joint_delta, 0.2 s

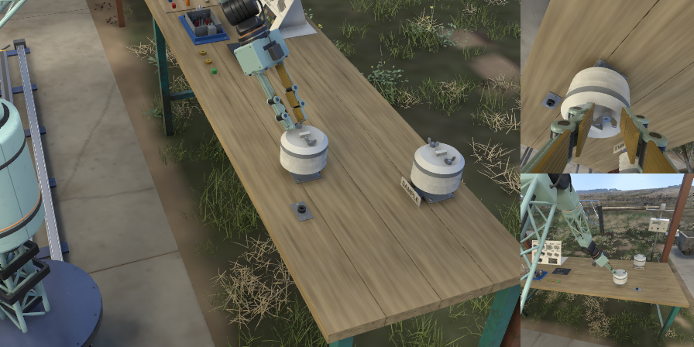R joints 40 45 109 -79 30 131, 568 -666 152, -9 -57 -81, 99 -15 0, 43. Torso joints 170. Base. Camera -789 -1374 1201, 66 40 -63, 52 -85 1

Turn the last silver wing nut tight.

R504497497524490474500
